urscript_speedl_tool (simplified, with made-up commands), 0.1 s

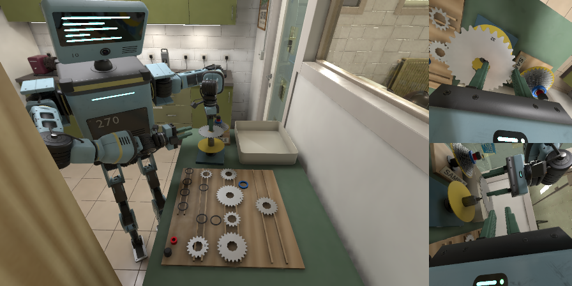R -114 480 824, 83 0 56, 0 -100 0, 20. L -18 515 939, 0 100 0, -18 0 98, 50. Base. Camera 688, 1 55 83, 100 -1 0

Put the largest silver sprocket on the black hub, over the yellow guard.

right: speedl(in_tool([0.005, -0.126, 0.095, 0.00, 0.00, 0.00]), a=5)
right: rq_move(209)
left: speedl(in_tool([0.000, 0.000, 0.000, 0.00, 0.00, 0.00]), a=5)
left: rq_move(160)
set_base([0.000, 0.000, 0.00])
